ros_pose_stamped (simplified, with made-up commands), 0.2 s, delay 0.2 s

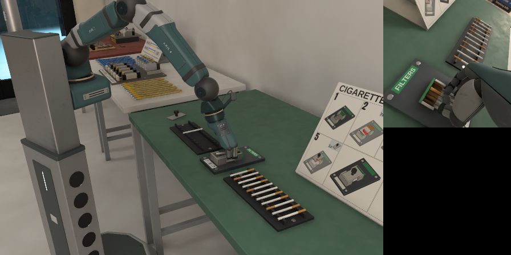R 202 -602 32, 38 25 -89, -43 -81 -41, 0, tips 17 36 106, 19 53 108, 6 43 69. Base. Camera -686 -1253 590, 68 62 -38, 66 -75 -6
pose: {position: {x: 0.2019, y: -0.6017, z: 0.0316}, orientation: {x: -0.937, y: 0.256, z: -0.157, w: 0.176}}
gripper: {position: 0.0000}
thumb: {thumb_x: 0.0174, thumb_y: 0.0365, thumb_z: 0.1063}
index: {index_x: 0.0189, index_y: 0.0527, index_z: 0.1080}
middle: {middle_x: 0.0063, middle_y: 0.0432, middle_z: 0.0687}
base: {forward: 0.0000, left: 0.0000, turn_left: 0.000}

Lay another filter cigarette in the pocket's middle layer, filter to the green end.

pose: {position: {x: 0.2019, y: -0.6021, z: 0.0200}, orientation: {x: -0.937, y: 0.256, z: -0.157, w: 0.175}}
thumb: {thumb_x: 0.0175, thumb_y: 0.0378, thumb_z: 0.1054}
index: {index_x: 0.0190, index_y: 0.0508, index_z: 0.1067}
middle: {middle_x: 0.0062, middle_y: 0.0432, middle_z: 0.0691}
base: {forward: 0.0001, left: 0.0000, turn_left: 0.000}
